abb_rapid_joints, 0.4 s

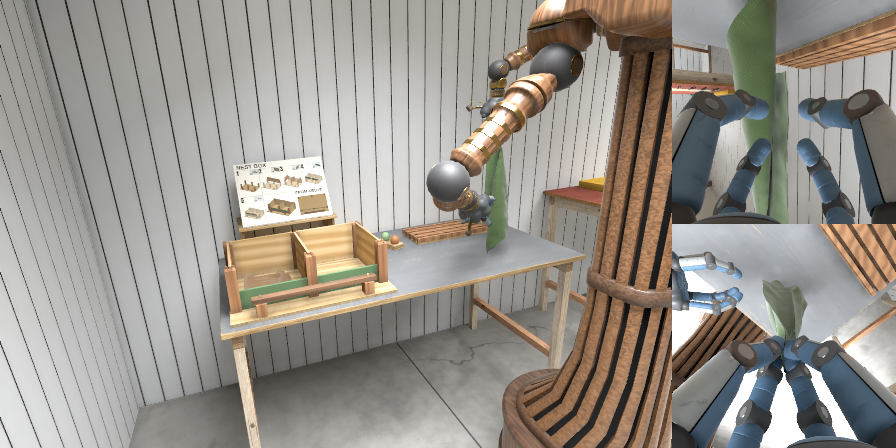R joints 21 119 -109 112 113 -63 172, 566 24 504, 0 0 -100, -2 -100 0, 2, tips 0 -11 181, 8 2 179, 1 11 184, -10 -3 184. L joints 100 57 -140 122 59 -10 -72, 495 136 223, 57 -71 -42, 37 67 -64, 50, tips 0 35 179, 35 0 179, 0 -35 179, -35 0 179. Torso joints 533. Base. Camera -776 1164 683, 91 -28 -30, -31 -95 -7
T_ROB_R: MoveAbsJ [20.6,119.5,-108.9,112.3,112.5,-63.4,172.4], vmax, fine, tool0;
T_ROB_R: g_MoveTo 2.2;
T_ROB_R: Set_thumb [0.0,-10.7,181.5];
T_ROB_R: Set_index [7.9,1.7,179.2];
T_ROB_R: Set_middle [1.2,11.1,184.2];
T_ROB_R: Set_ring [-10.2,-2.9,183.7];
T_ROB_L: MoveAbsJ [99.7,57.4,-140.3,122.2,58.9,-10.4,-72.0], vmax, fine, tool0;
T_ROB_L: g_MoveTo 50.3;
T_ROB_L: Set_thumb [0.0,34.6,178.8];
T_ROB_L: Set_index [34.9,-0.1,178.7];
T_ROB_L: Set_middle [0.2,-35.3,178.9];
T_ROB_L: Set_ring [-35.2,0.0,178.7];
Set_torso [533.4];
Set_base [0.0,0.0,0.0];

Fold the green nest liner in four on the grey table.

T_ROB_R: MoveAbsJ [20.7,119.5,-108.9,112.3,112.6,-63.4,172.4], vmax, fine, tool0;
T_ROB_R: g_MoveTo 0.0;
T_ROB_R: Set_thumb [0.0,26.8,153.1];
T_ROB_R: Set_index [-36.6,0.1,140.1];
T_ROB_R: Set_middle [0.0,-46.3,139.1];
T_ROB_R: Set_ring [47.0,-0.2,138.7];
T_ROB_L: MoveAbsJ [96.0,54.0,-138.7,117.3,58.9,-9.8,-72.0], vmax, fine, tool0;
T_ROB_L: Set_index [35.0,-0.1,178.5];
T_ROB_L: Set_middle [0.2,-34.9,178.7];
T_ROB_L: Set_ring [-34.9,-0.1,178.6];
Set_base [0.1,0.0,0.0];
